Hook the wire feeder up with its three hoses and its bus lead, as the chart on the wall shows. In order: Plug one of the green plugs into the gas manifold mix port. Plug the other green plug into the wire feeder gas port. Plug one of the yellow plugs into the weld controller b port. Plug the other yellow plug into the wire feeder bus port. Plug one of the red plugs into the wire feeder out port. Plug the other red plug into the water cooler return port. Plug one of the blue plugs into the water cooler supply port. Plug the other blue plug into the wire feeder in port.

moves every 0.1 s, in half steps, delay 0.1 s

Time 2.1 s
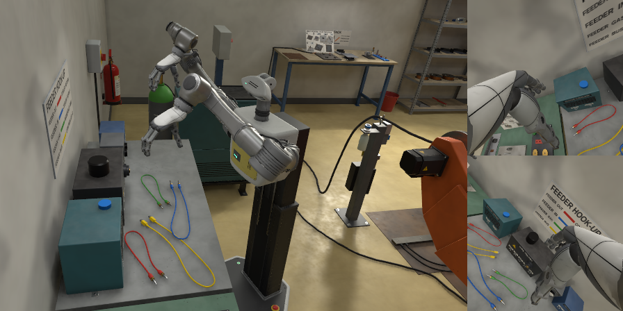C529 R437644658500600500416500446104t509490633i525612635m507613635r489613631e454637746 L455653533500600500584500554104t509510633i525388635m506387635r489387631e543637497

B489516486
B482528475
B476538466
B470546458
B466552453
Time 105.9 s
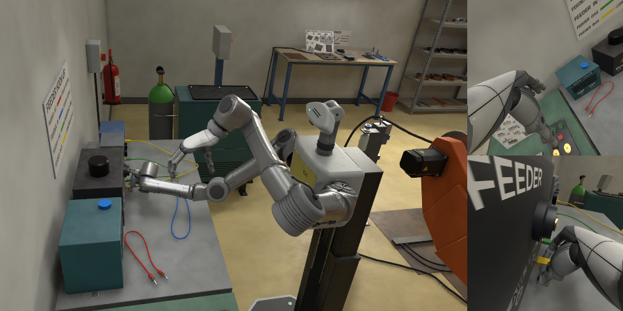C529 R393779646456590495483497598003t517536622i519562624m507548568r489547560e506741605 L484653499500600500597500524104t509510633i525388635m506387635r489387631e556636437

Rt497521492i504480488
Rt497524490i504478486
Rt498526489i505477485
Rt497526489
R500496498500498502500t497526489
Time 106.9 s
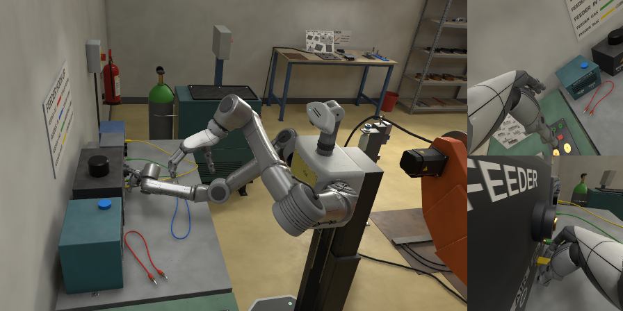C529 R391779645448585493482498598003t517535622i519561623m507548568r489547560e507742605 L484653499500600500597500524104t509510633i525388635m506387635r489387631e556636437

R488494497t503526489i505478487
Rt503526490
Rt503526490
Rt503526490
Rt503526489
Rt503526489
R494496498t503526489
R498496500t503526490
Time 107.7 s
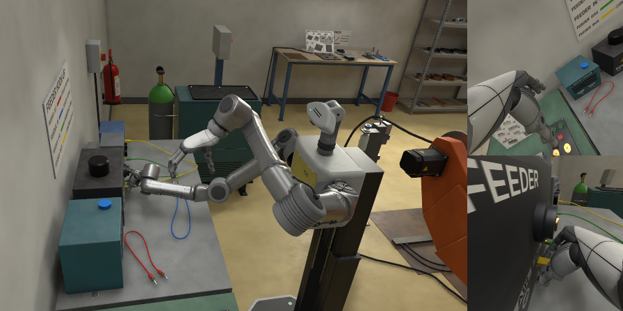C529 R390779645447585493483498598003t517535622i519561623m507548568r489547560e507742605 L484653499500600500597500524104t509510633i525388635m506387635r489387631e556637437

R502496500500502500500t503526490
R504498500t502522491i504481489
Rt501509497i502491496
Rt500499500i500499500
Ri500500499
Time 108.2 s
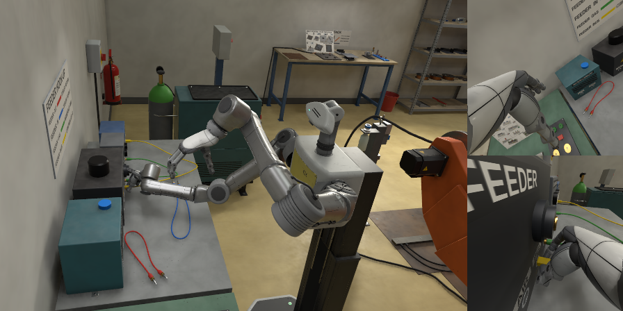C529 R391779645447585493483498599004t517535622i519562623m507548568r489547560e508743605 L483653499500600500597500524104t509510633i525388635m506387635r489387631e556636437

R502498500t500499500i500500499
Ri500500499
Rt500498500i500502500
Rt499497499i499503500
hold
Rt500499500i500503500m500499503r500499502
Ri500504500m500499506r500498506
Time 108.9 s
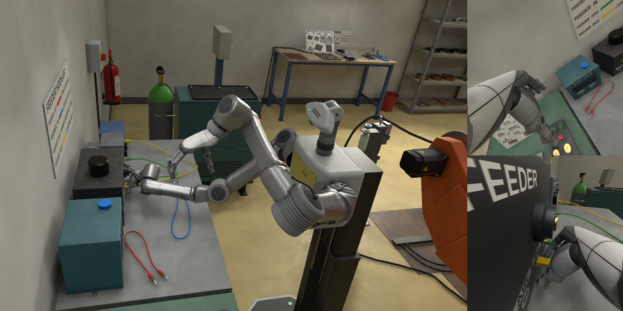C529 R391779645447585493483498599010t516531621i518566623m507548568r489547560e508743605 L483653499500600500597500524104t509510633i525388635m506387635r489387631e556636437

R504490502t500498501i499506501m500500506r500497507
R510482501m500500507r500498507
R522468503500498500500t500499500m500500506r500499505
R534454504m500499505
R550448495500492500500r500500502
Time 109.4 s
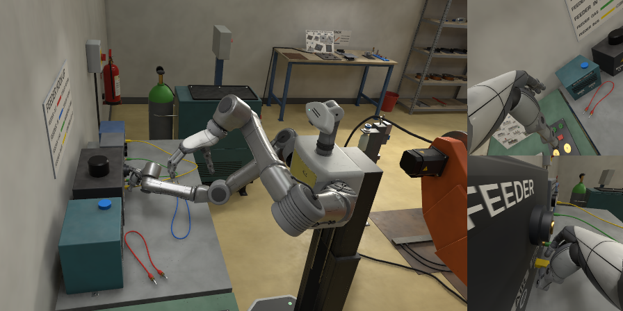C529 R393774646447585493482498598014t516529622i518572624m507547578r489543570e510745602 L483653499500600500597500524104t509510633i525388635m506387635r489387631e556636437

R561450485500486500500
R568464466500476502500e553548485
R567476448500468504500e567564512
R567490436498464502500e574570536
R564494432498460502500e571564550
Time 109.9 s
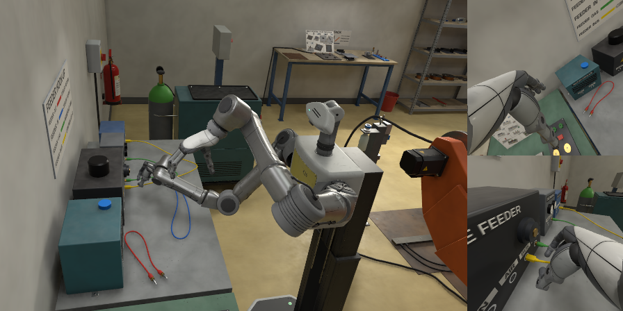C529 R407765639447584485468497595014t516529622i518572624m507547579r489544571e521755598 L484653499500600500597500524104t509510633i525388635m506387635r489387631e556636437

R560500431498458502500m500500501e565556557
R552502427496458502500e557546559
R542500424496460502500e544534564
R532500422496458502500e532524570
R526500420496458502500e520514575
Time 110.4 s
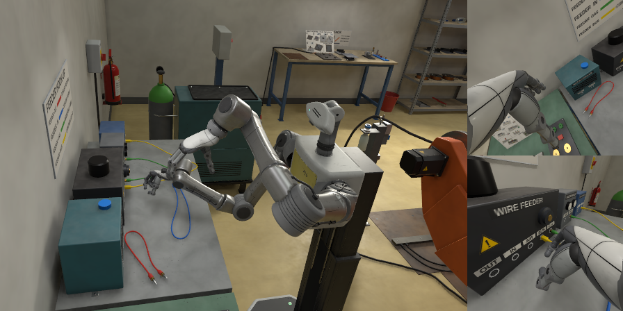C529 R421765620453582467438496579014t516529622i518572624m507547580r489544571e537768612 L484653499500600500597500524104t509510633i525388635m506387635r489387631e556637437

R522500421496458502500e512506577
R522500421496458502500e504500580
R522502421494458500500e498496566
R522502421494460500500e494494542
R520500419494460502500
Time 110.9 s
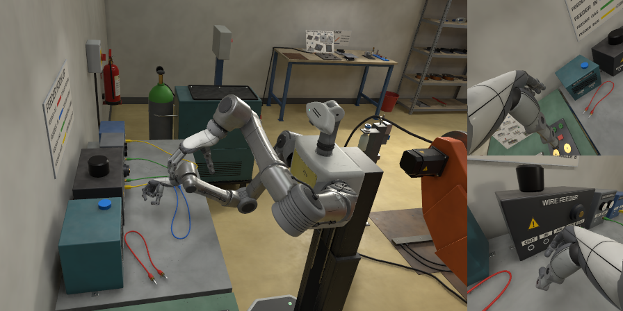C529 R427765599466581452415496553014t516529622i518572624m507547580r489544571e541770629 L483653499500600500597500524104t509510633i525388635m506387635r489387631e556637437

R520498419494458502500
R518498419496458500500
R518498419496460500500
R518500419494460500500
R518500419494460500500
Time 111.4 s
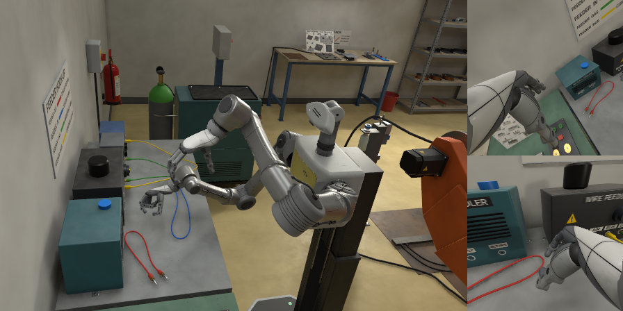C529 R433765578484579440402496520014t516529622i518572624m507547580r489544571e538768632 L483653499500600500597500524104t509510633i525388635m506387635r489387631e556637437

R520498419496460500500
R520498419496460500500
R518500419494460500500
R515500417494462500500
R517500417496462500500
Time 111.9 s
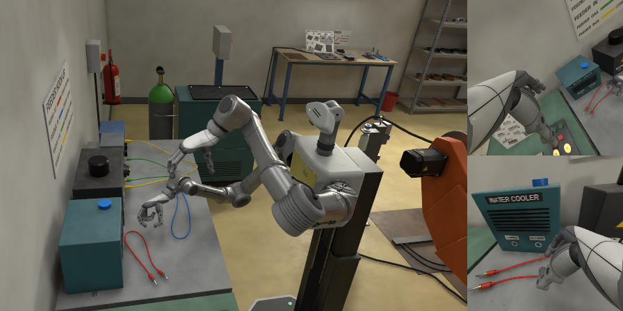C529 R438765557506576436401496486014t516529622i518572624m507547580r489544571e531765631 L483653499500600500597500524104t509510633i525388635m506387635r489387631e556637437

R517506417496460498500
R515512417496460498500
R510520419494462498500
R504526422496466498500
R501526438496474500500
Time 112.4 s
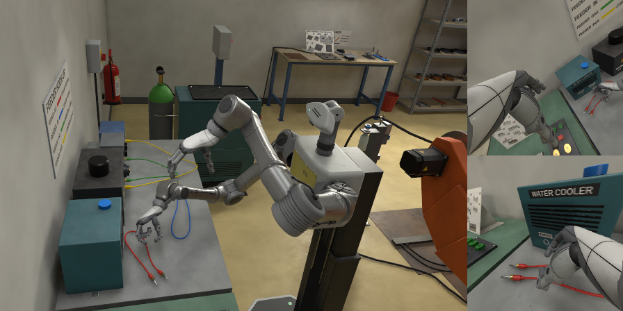C529 R442768535528574439412495453014t516529622i518572624m507547580r489544571e521758625 L483653499500600500597500524104t509510633i525388635m506387635r489387631e556636437

R498518458498482500500
R499510480498490500500
hold
R502500500
hold
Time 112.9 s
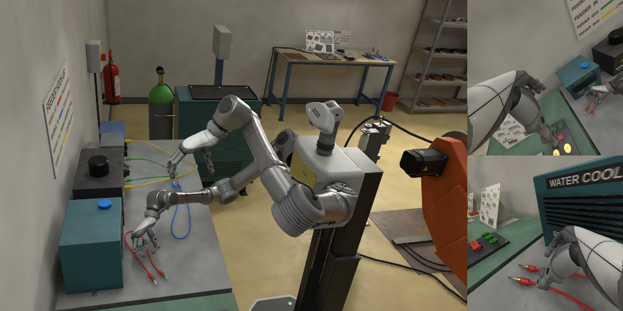C529 R442772525538573443420495440014t516529622i518572624m507547580r489544571e515753619 L483653499500600500597500524104t509510633i525388635m506387635r489387631e556636437

hold
hold
hold
R500500504
hold
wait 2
